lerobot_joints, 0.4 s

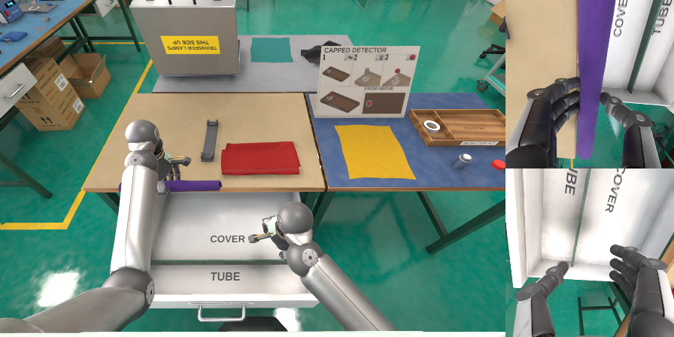R joints -2 13 -40 119 30 -99 -5, 399 -76 829, 18 7 -98, 93 31 19, 64, tips 0 -43 145, 23 39 147, 0 39 147, -23 39 147. L joints 20 2 4 92 1 -110 -5, 571 277 878, 3 0 -100, -100 0 -3, 27, tips 0 24 145, 23 -21 147, 0 -21 147, -23 -21 147. Torso joints 804. Base. Head 0 52. Camera 129 0 1524, 62 0 -79, 0 -100 0
{"right_j1.pos": -2.5, "right_j2.pos": 13.2, "right_j3.pos": -40.0, "right_j4.pos": 118.5, "right_j5.pos": 29.7, "right_j6.pos": -98.6, "right_j7.pos": -5.3, "right_grip.pos": 51, "right_thumb_x.pos": 0.0, "right_thumb_y.pos": -42.6, "right_thumb_z.pos": 145.3, "right_index_x.pos": 23.0, "right_index_y.pos": 38.8, "right_index_z.pos": 146.5, "right_middle_x.pos": 0.0, "right_middle_y.pos": 39.2, "right_middle_z.pos": 146.9, "right_ring_x.pos": -23.0, "right_ring_y.pos": 38.6, "right_ring_z.pos": 146.5, "left_j1.pos": 20.1, "left_j2.pos": 1.7, "left_j3.pos": 4.3, "left_j4.pos": 92.2, "left_j5.pos": 1.0, "left_j6.pos": -110.4, "left_j7.pos": -5.4, "left_grip.pos": 22, "left_thumb_x.pos": 0.0, "left_thumb_y.pos": 23.9, "left_thumb_z.pos": 145.3, "left_index_x.pos": 23.0, "left_index_y.pos": -21.5, "left_index_z.pos": 146.8, "left_middle_x.pos": 0.0, "left_middle_y.pos": -21.1, "left_middle_z.pos": 147.0, "left_ring_x.pos": -23.0, "left_ring_y.pos": -20.9, "left_ring_z.pos": 146.8, "t1.pos": 803.6, "forward.pos": 0.0, "left.pos": 0.0, "turn_left.pos": 0.0, "pan.pos": -0.1, "tilt.pos": 51.6}

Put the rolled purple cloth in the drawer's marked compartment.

{"right_j1.pos": 6.5, "right_j2.pos": 7.5, "right_j3.pos": -28.4, "right_j4.pos": 109.9, "right_j5.pos": 29.0, "right_j6.pos": -104.2, "right_j7.pos": -11.1, "right_grip.pos": 42, "right_thumb_x.pos": 0.0, "right_thumb_y.pos": -34.3, "right_thumb_z.pos": 144.4, "right_index_x.pos": 23.0, "right_index_y.pos": 33.0, "right_index_z.pos": 146.5, "right_middle_x.pos": 0.0, "right_middle_y.pos": 33.7, "right_middle_z.pos": 146.9, "right_ring_x.pos": -23.0, "right_ring_y.pos": 32.8, "right_ring_z.pos": 146.6, "left_j1.pos": 9.3, "left_j2.pos": 0.1, "left_j3.pos": -4.3, "left_j4.pos": 104.0, "left_j5.pos": 2.2, "left_j6.pos": -112.3, "left_j7.pos": 2.2, "left_grip.pos": 10, "left_thumb_x.pos": 0.0, "left_thumb_y.pos": 4.6, "left_thumb_z.pos": 138.4, "left_index_x.pos": 23.0, "left_index_y.pos": -12.3, "left_index_z.pos": 144.6, "left_middle_x.pos": 0.0, "left_middle_y.pos": -9.8, "left_middle_z.pos": 143.3, "left_ring_x.pos": -23.0, "left_ring_y.pos": -10.7, "left_ring_z.pos": 144.1, "t1.pos": 803.6, "forward.pos": 0.0, "left.pos": 0.1, "turn_left.pos": 0.0, "pan.pos": -0.2, "tilt.pos": 51.6}
